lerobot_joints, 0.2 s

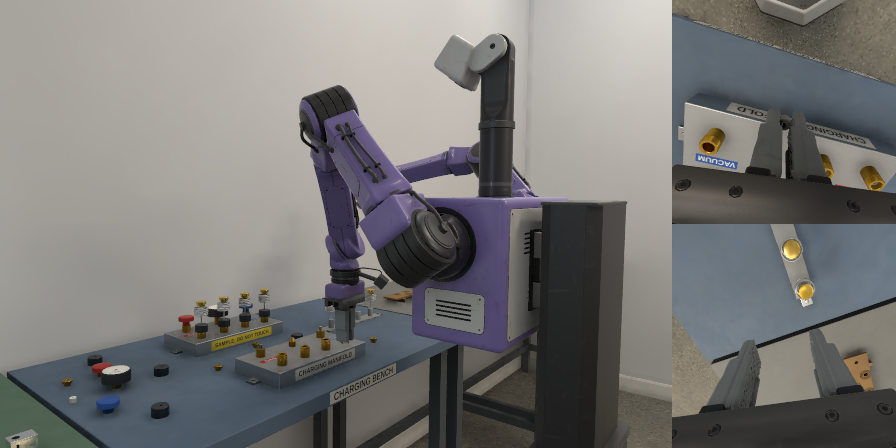R joints 142 34 20 72 113 93 -102, 576 -385 238, 0 0 -100, 98 -18 0, 50. L joints 144 2 37 120 -27 -43 80, 375 49 79, 0 -1 -100, -10 99 -1, 11. Torso joints 753. Base. Camera -340 908 405, 65 -75 -6, -76 -65 0
{"right_j1.pos": 141.6, "right_j2.pos": 33.6, "right_j3.pos": 19.7, "right_j4.pos": 71.6, "right_j5.pos": 113.3, "right_j6.pos": 93.0, "right_j7.pos": -102.1, "right_grip.pos": 53, "left_j1.pos": 144.3, "left_j2.pos": 1.8, "left_j3.pos": 37.0, "left_j4.pos": 120.2, "left_j5.pos": -26.9, "left_j6.pos": -42.7, "left_j7.pos": 79.8, "left_grip.pos": 12, "t1.pos": 752.9, "forward.pos": 0.0, "left.pos": 0.0, "turn_left.pos": 0.0}

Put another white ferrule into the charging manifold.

{"right_j1.pos": 141.4, "right_j2.pos": 33.6, "right_j3.pos": 19.7, "right_j4.pos": 71.5, "right_j5.pos": 113.3, "right_j6.pos": 93.0, "right_j7.pos": -102.1, "right_grip.pos": 53, "left_j1.pos": 141.7, "left_j2.pos": 4.7, "left_j3.pos": 37.3, "left_j4.pos": 111.8, "left_j5.pos": -23.4, "left_j6.pos": -51.9, "left_j7.pos": 76.7, "left_grip.pos": 0, "t1.pos": 753.5, "forward.pos": 0.0, "left.pos": 0.0, "turn_left.pos": 0.0}
